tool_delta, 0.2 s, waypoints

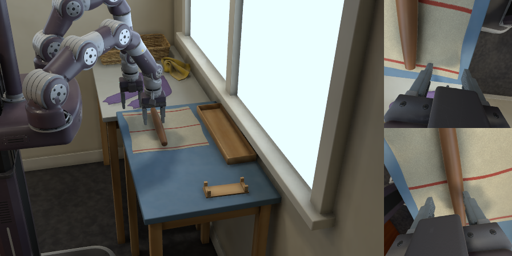R -145 927 1678, 0 100 6, 97 -1 22, 61. L -248 921 1803, -1 100 0, -97 -1 -22, 62. Base. Camera 989, 1 50 87, 100 -1 0

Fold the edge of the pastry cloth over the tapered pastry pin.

R463471498500497500500 L500500505500500500500 B500500500
